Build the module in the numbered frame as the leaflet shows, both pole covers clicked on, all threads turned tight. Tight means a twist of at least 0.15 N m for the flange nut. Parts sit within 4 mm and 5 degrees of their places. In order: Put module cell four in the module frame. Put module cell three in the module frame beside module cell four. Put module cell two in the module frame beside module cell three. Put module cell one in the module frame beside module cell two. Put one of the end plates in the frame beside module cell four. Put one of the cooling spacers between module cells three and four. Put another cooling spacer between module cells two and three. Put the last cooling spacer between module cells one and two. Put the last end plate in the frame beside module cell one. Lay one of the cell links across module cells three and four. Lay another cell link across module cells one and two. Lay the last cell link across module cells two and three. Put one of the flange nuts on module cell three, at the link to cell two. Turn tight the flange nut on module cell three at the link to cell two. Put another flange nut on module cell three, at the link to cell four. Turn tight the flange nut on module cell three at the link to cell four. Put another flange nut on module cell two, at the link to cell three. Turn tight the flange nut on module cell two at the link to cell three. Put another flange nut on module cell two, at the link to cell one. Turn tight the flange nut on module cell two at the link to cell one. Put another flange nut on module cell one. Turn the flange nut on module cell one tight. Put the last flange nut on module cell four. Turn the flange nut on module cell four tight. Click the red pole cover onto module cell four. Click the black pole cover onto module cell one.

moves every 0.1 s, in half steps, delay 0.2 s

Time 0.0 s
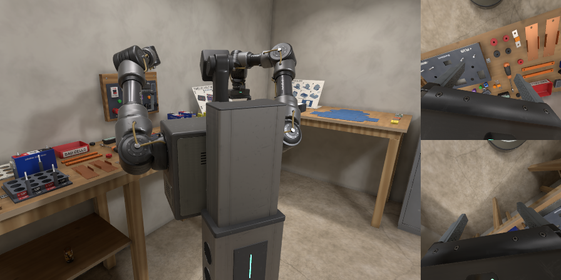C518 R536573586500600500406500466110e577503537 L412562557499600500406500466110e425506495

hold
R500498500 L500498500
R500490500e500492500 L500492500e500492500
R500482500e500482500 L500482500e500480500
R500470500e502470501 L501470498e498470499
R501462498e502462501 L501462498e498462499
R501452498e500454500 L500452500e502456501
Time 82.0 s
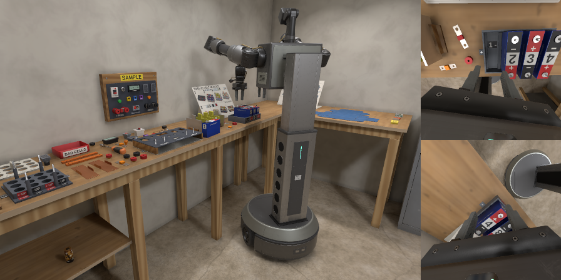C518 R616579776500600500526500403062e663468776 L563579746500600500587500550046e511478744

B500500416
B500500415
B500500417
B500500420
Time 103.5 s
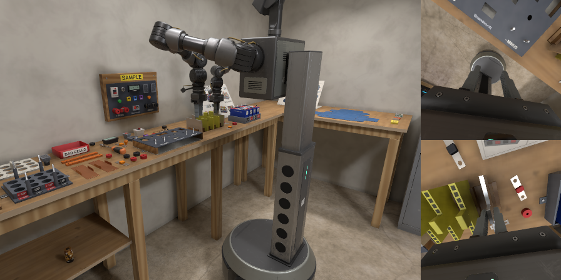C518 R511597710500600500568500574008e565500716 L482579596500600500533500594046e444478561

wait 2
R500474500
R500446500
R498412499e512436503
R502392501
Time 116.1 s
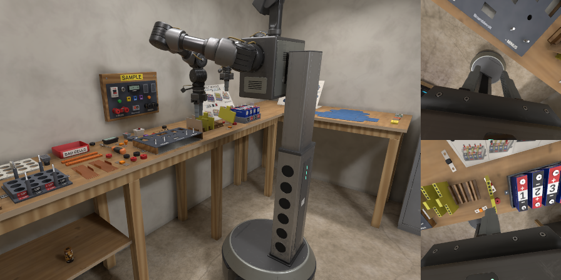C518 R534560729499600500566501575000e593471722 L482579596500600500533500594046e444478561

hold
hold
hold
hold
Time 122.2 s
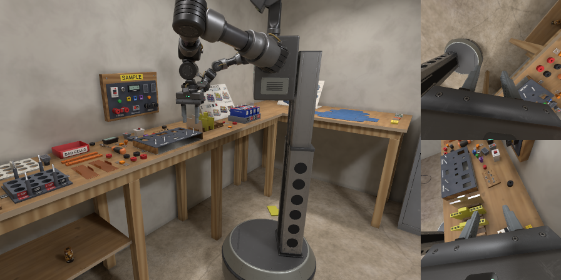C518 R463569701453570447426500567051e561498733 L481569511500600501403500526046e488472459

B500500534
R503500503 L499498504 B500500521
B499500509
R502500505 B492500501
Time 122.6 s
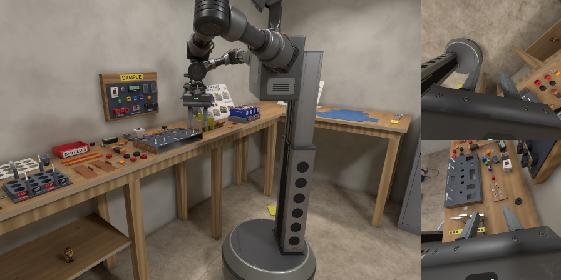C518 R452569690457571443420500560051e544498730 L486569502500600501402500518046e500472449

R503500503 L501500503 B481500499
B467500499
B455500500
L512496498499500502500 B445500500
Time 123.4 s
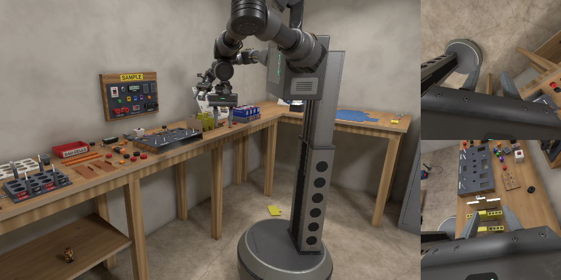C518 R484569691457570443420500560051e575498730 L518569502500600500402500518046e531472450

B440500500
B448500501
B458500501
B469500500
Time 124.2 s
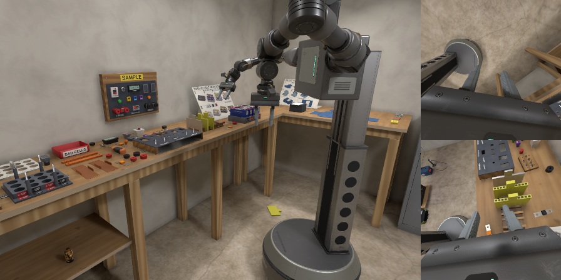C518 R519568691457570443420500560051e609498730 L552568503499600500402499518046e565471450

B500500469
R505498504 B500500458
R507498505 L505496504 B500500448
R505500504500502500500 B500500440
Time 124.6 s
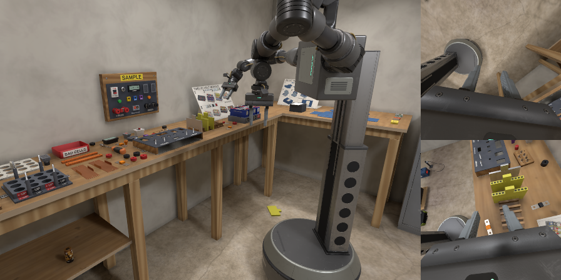C518 R527569701453571447425500566051e621498733 L546569510500600500403500525046e556472457

L497500503 B500500434
B500500427
R502498501 B500500421
B500500418
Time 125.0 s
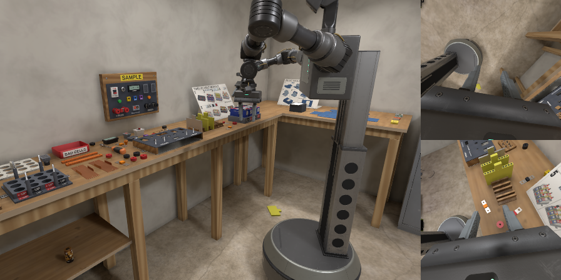C518 R557569725443571459442500581051e652498736 L535569535500600500411500545046e536471477

B500500417
B500500416
B500500416
B500500420
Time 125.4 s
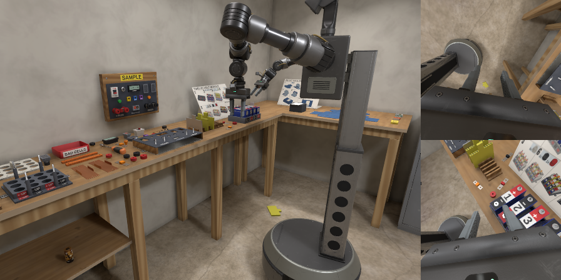C518 R592569741435571471460500592051e691498731 L530569560500600500422500563046e516471508

B500500424
B500500429
B500500437
R498500499 B500500444
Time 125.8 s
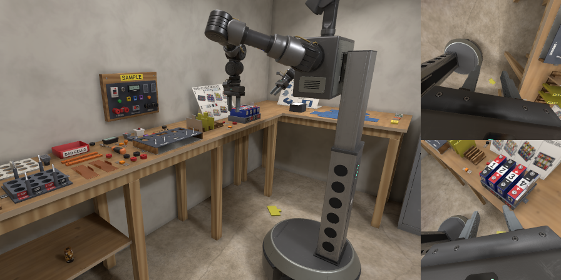C518 R630569750430570486481500598051e724499718 L530569587500600500438500578046e505471539

B500500453
R496500499 B500500463
R496498499 L499500497 B500500474
B500500485
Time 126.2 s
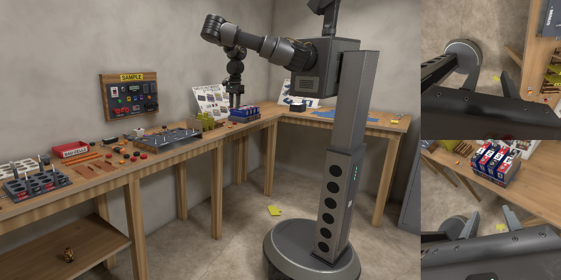C518 R657569751429570497496500600051e744499707 L533569605500600500450500587046e502471560

R494498498 L498500495
hold
R496500499
hold
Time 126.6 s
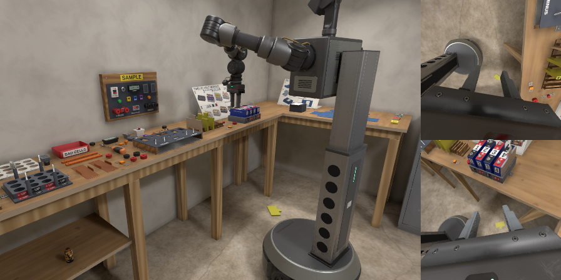C518 R659569751429571498498500600051e747498704 L533569607500600500452500588046e501471563

L502500501
hold
hold
hold
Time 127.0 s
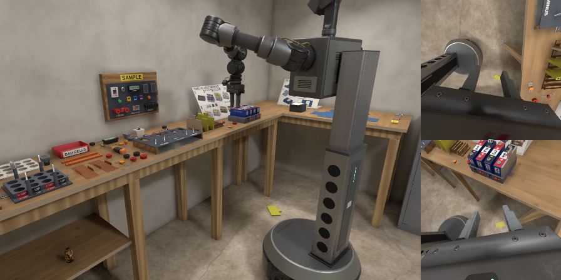C518 R659569751429571498498500600051e747498704 L534569607500600500452500588046e501472563

hold
R500502500 L500502500
R500508500e500508500 L500508500e500508500
R500516500e500516500 L500516500e500516500
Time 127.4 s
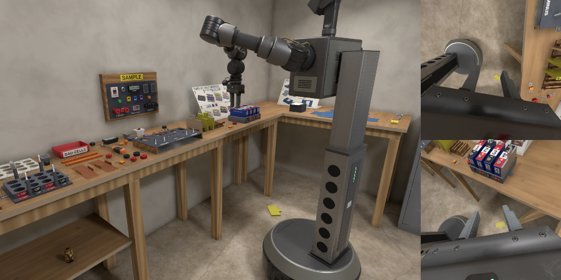C518 R659569751429571498498500600051e747498705 L534569607500600500452500588046e501472563

R500522500e500524500 L500524500e501524498
R500528500e500530500 L500528500e501530498
R500536500e500538500 L500536500e500536500
R501544498e500544500 L500542500e500542500
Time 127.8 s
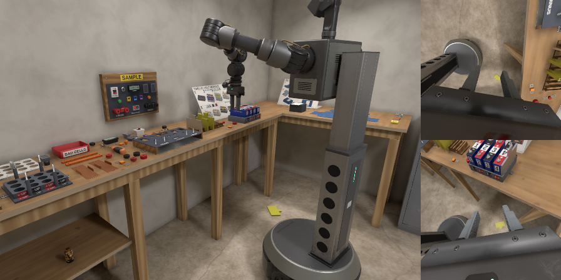C518 R659573751429571498498500600051e747502705 L534573607500600500452500588046e501476563

R500550500e500550500 L500550500e499550502
R500556500e499552502 L500556500e497556501
R500556500e497550501 L500556500e497554501
R500554500e499548502 L500554500e499552502
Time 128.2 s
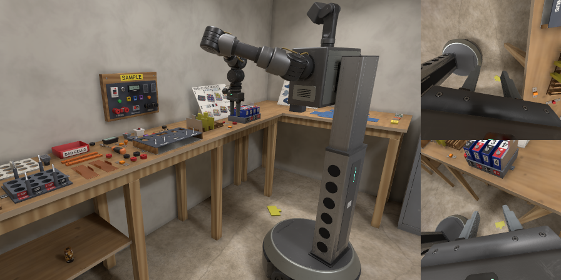C518 R659584751429571498498500600051e747512705 L534584607500600500452500588046e501485563

R500550500e500550500 L501552498e500550500
R501552498e500552500 L501552498e500552500
R501550498e500550500 L501548498e500550500
R500546500e500546500 L500544500e500546500
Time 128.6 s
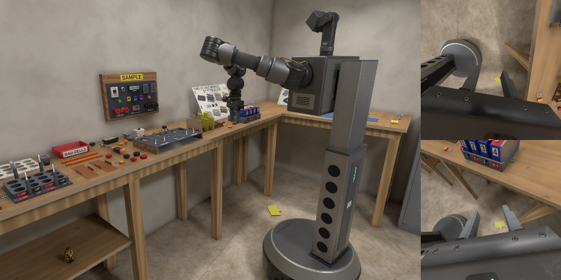C518 R659594751429571498498500600051e746521705 L534594607500600500452500588046e501495564

R500544500e500546500 L500544500e500544500
R500542500e500544500 L500544500e500544500
R501544498e500544500 L500544500e500544500
R500542500e500544500 L500544500e501544498
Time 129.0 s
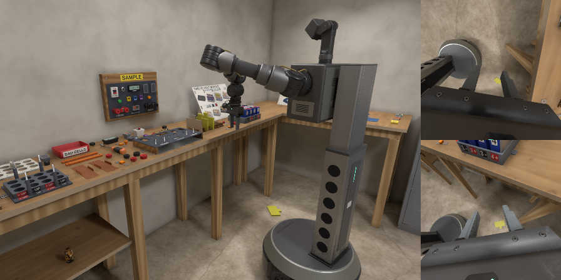C518 R659602751429571498498500600051e747530705 L534601607500600500452500588046e501504564

R498546499e500548500 L498548499e501548498
R500550500e500550500 L498550499e500550500
R500550500e500550500 L500550500e500550500
R500550500e500548500 L500550500e500550500
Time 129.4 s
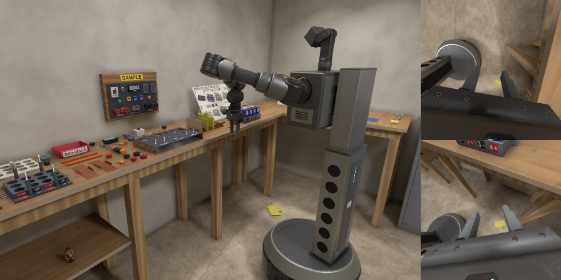C518 R659611751429571498498500600051e746539705 L533611607500600500452500588046e501513564

R500548500e500550500 L500548500e500548500
R501548498e500548500 L501546498e500546500
R500544500e500546500 L500544500e500544500
R500544500e500544500 L500544500e500546500
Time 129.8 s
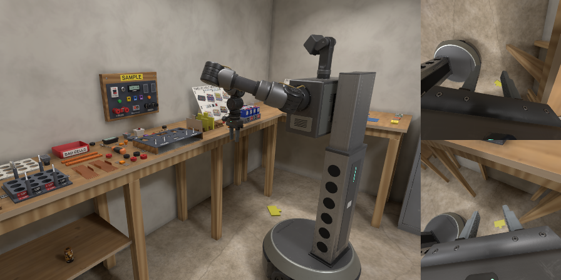C518 R659621751429571498498500600051e746548705 L533621607500600500452500588046e501522564

R500544500e500546500 L500546500e500546500
R500544500e500546500 L500544500e500544500
R500544500e500544500 L501544498e500544500
R500544500e500544500 L500542500e500544500
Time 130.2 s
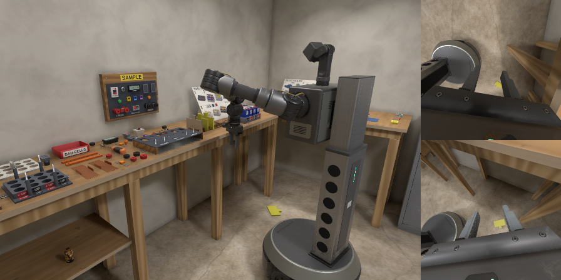C518 R659628751429571498498500600051e747557705 L533628607500600500452500588046e501531564

R500542500e500544500 L500542500e501544498
R500548500e500548500 L500548500e500548500
R500546500e500548500 L500548500e500548500
R501548498e500548500 L500548500e500548500
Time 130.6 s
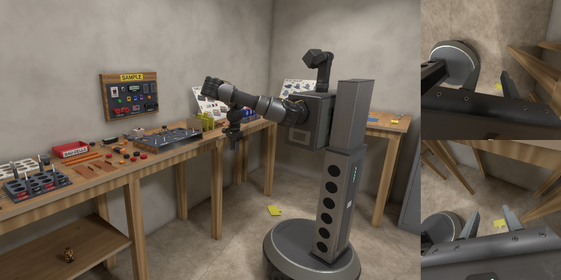C518 R659637751429571498498500600051e747566705 L533637607500600500452500588046e501539564

R500548500e500548500 L500548500e500548500
R501548498e500548500 L501548498e500548500
R500546500e500546500 L501546498e500546500
R500544500e500544500 L500546500e500546500
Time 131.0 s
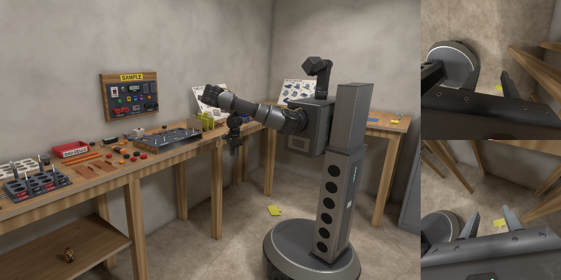C518 R659647751429571498498500600051e747575705 L534647607500600500452500588046e501549564

R500546500e500546500 L500546500e500548500
R498546499e500548500 L500548500e500548500
R500550500e500550500 L500548500e500548500
R500548500e500550500 L500548500e500548500
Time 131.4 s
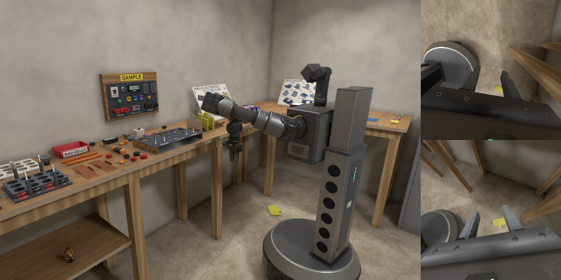C518 R659656751429571498498500600051e747584705 L534656607500600500452500588046e501558564

R500546500e500548500 L500546500e500546500
R500540500e501544498 L500542500e501542498
R501536498e503544499 L500536500e501538496
R500528500e503536499 L500528500e501530496
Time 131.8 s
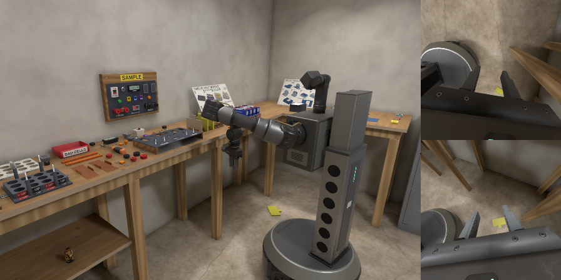C518 R659665751429571498498500600051e747593705 L534665607500600500452500588046e501567564

R500520500e501526498 L500520500e501522496
R500512500e500514500 L500512500
hold
hold
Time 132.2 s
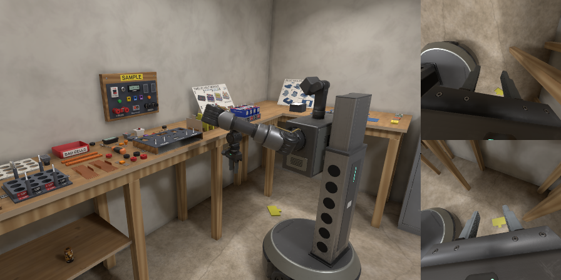C518 R659668751429570498498500600051e747598704 L534668607500600500452500588046e502571563

hold
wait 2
R500504500 L500504500
R500510500e500510500 L500512500e500512500
R500518500e500518500 L500520500e501520498
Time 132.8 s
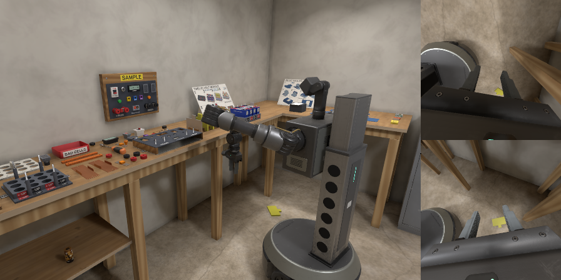C518 R659669751429571498498500600051e747599704 L534669607500600500452500588046e501571563

R500526500e500528500 L498526499e499528497
R498532499e500532500 L500530500e499532497
R500540500e500540500 L500538500e500540500
R500546500e500548500 L500548500e500548500
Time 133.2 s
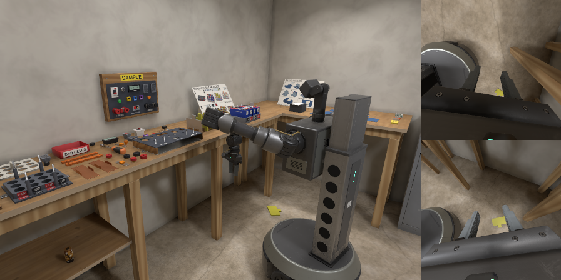C518 R659673751429571498498500600051e747603705 L533673607500600500452500588046e501576563

R500550500e500550500 L500552500e499550502
R500558500e497550501 L500558500e499554504
R500558500e497550501 L500558500e499556504
R500556500e499550502 L500556500e497554501
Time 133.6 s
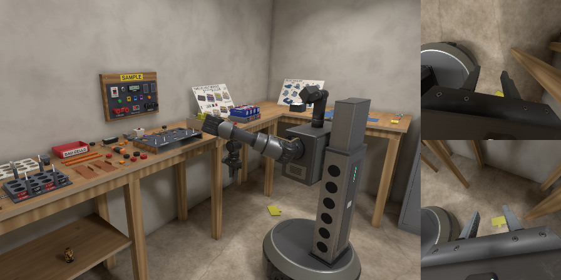C518 R659683751429571498498500600051e747612705 L534683607500600500452500588046e501586563

R500548500e500548500 L500548500e498550499
R500546500e500546500 L501546498e500546500
R500546500e500546500 L501546498e500546500
R500544500e500546500 L500546500e500544500
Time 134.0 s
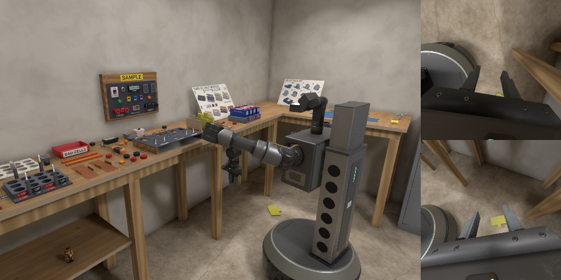C518 R659694751429571498498500600051e746621705 L534694607500600500452500588046e501596564

R500542500e500546500 L500542500e501544498
R500544500e500546500 L500544500e501546498
R501548498e500550500 L500548500e501550498
R500552500e500552500 L500552500e500550500
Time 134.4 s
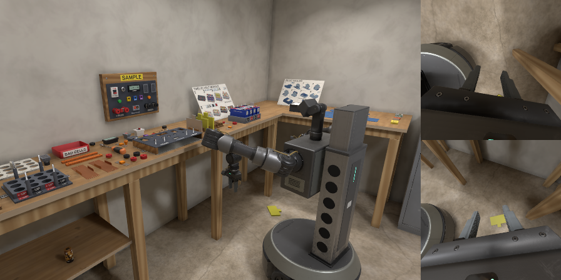C518 R659702751429571498498500600051e746630705 L534702607500600500452500588046e501604564

R500552500e500552500 L500552500e500550500
R500554500e500552500 L500552500e500552500
R500552500e500552500 L500554500e500554500
R500550500e500552500 L500550500e500552500
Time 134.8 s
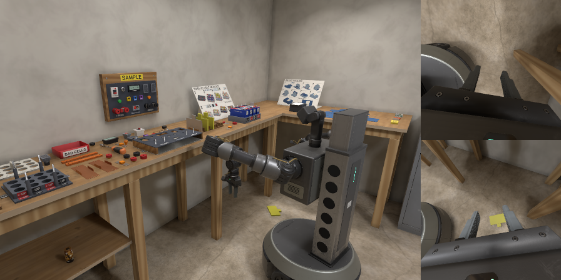C518 R659713751429571498498500600051e746640705 L534713607500600500452500588046e501614564

R500550500e500550500 L500550500e500550500
R501552498e500550500 L500550500e500552500
R500550500e500550500 L500550500e500550500
R500550500e500552500 L500550500e500550500
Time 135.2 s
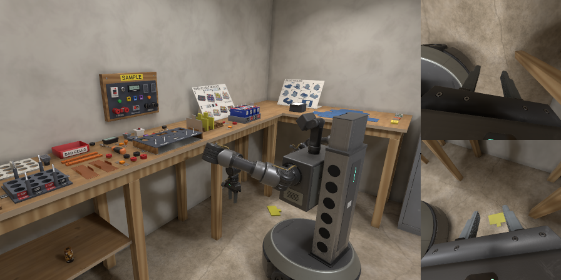C518 R659723751429571498498500600051e746650705 L534723607500600500452500588046e501624564

R500546500e500550500 L500548500e501548498
R501550498e500550500 L501550498e500550500
R500550500e500548500 L500550500e500550500
R500550500e500550500 L500550500e500550500
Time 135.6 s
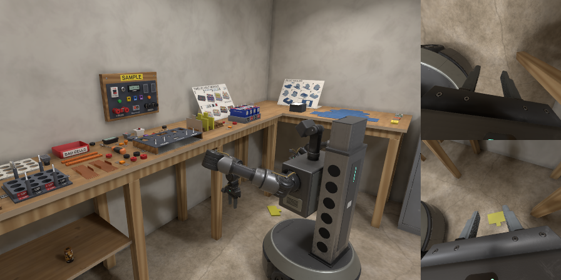C518 R659731751429571498498500600051e747660705 L534731607500600500452500588046e501634564

R500550500e500552500 L500552500e500552500
R500548500e500552500 L500550500e500550500
R500548500e500548500 L500548500e500548500
R500550500e500548500 L500548500e500550500
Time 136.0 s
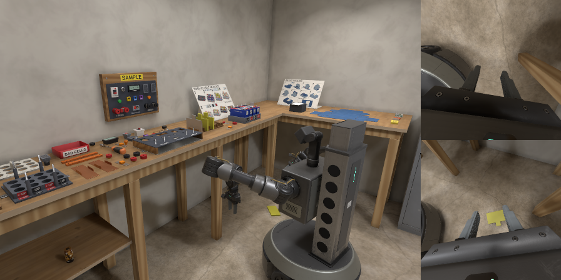C518 R659742751429571498498500600051e747669705 L534742607500600500452500588046e501643564

R500550500e500550500 L500550500e500550500
R500550500e500552500 L500550500e500550500
R500548500e500550500 L500548500e500548500
R500548500e500548500 L500548500e500548500
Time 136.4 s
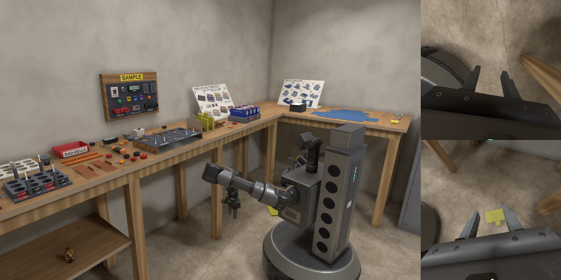C518 R659750751429571498498500600051e747679705 L534750607500600500452500588046e501653564

R500546500e500548500 L500548500e501548498
R500548500e500550500 L500550500e501550498
R500546500e500550500 L500546500e501548498
R500544500e503550499 L500542500e501544496
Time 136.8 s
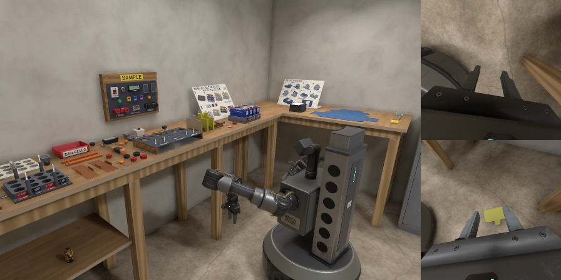C518 R659761751429571498498500600051e747688705 L534761607500600500452500588046e501662564

R500536500e503544499 L500536500e501538496
R500528500e503534499 L500528500e501532496
R500520500e498520499 L500520500
R500514500e502516501 L500514500
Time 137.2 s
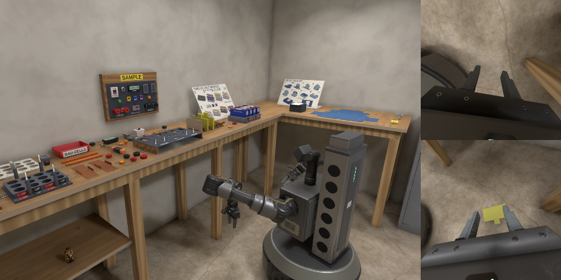C518 R659767751429571498498500600051e747697704 L534767607500600500452500588046e502670563

Re502510501
hold
hold
hold
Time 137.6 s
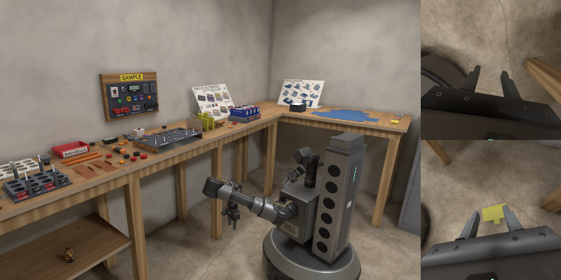C518 R659769751429571498498500600051e747699704 L534769607500600500452500588046e502672563

hold
R498526499
R496554499
R494584498500498500500
R494596498
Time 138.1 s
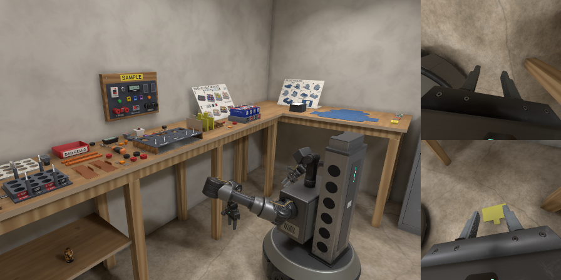C518 R659773751429571498498500600051e746700705 L534769607500600500452500588046e502672563

R495604496
R493608495
R493606497500498500500
R494606498
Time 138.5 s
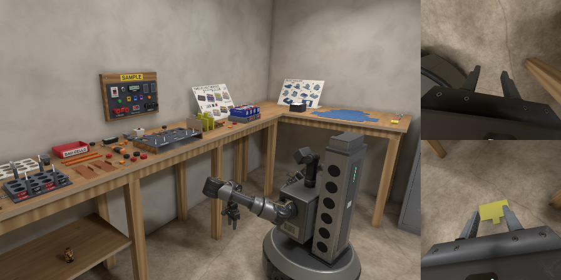C518 R658790751429571497496500600051e740706709 L534769607500600500452500588046e502672563

R494604498
R494600498
R494588498
R496568499
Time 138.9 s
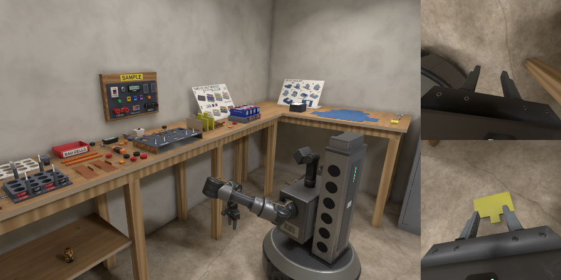C518 R656810750429571496495501600051e731716713 L534769607500600500452500588046e502672563

R498538499503500499500
R498516499
hold
R500500500500500500500
